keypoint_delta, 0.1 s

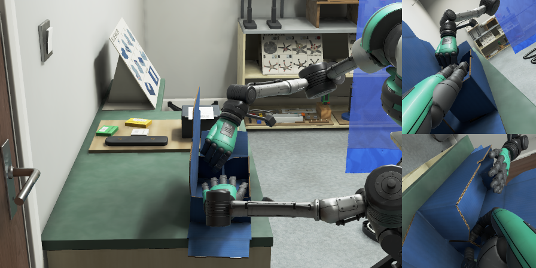R 24 655 1484, -43 90 7, -9 3 -100, 0, tips 15 35 106, 19 49 107, 6 46 59, -10 43 56, -22 42 51. L 63 679 1267, 10 88 47, 1 47 -88, 28, tips 53 -105 74, 27 -143 97, 4 -153 102, -18 -145 98, -40 -123 85. Base. Camera 682, 0 35 94, 100 1 0

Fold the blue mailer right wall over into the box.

R499519505506503501506503501t505522485i505481484m500499503r500499500l501500500 L495511504503502494502499502t501501501i500500500m500500499r500501501l500501501 B500500500
